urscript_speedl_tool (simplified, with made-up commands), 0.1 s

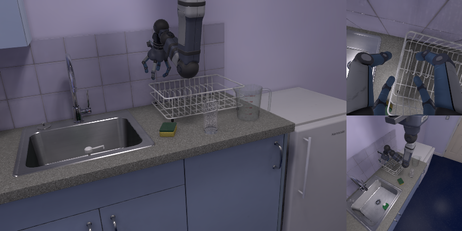R -109 320 1520, -19 91 36, 95 26 -15, 76, tips 0 -47 147, 44 0 146, 0 44 146, -44 0 146. Base. Camera 702, -2 35 94, 100 6 0

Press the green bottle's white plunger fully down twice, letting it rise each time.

speedl(in_tool([-0.150, -0.179, -0.026, 0.23, -0.18, -0.65]), a=5)
rq_move(119)
set_thumb([0.000, 0.000, 0.000])
set_index([0.000, 0.000, 0.000])
set_middle([0.000, 0.000, 0.000])
set_ring([0.000, 0.000, 0.000])
set_base([0.000, 0.000, 0.00])
